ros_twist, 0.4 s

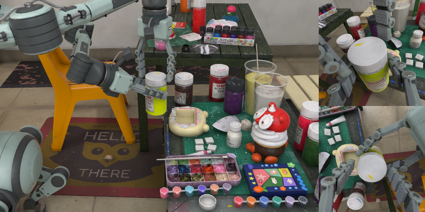R 654 52 196, 0 0 -100, -92 39 0, 73. L 651 50 145, 76 44 -49, 50 -87 0, 60. Camera 658 -894 631, 0 87 -50, 100 -1 -1

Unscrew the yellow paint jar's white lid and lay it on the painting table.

right_twist: {linear: {x: 0.000, y: 0.000, z: 0.000}, angular: {x: 0.00, y: 0.00, z: -0.01}}
right_gripper: {position: 0.034}
left_twist: {linear: {x: 0.000, y: 0.000, z: 0.000}, angular: {x: 0.00, y: 0.00, z: 0.00}}
left_gripper: {position: 0.051}
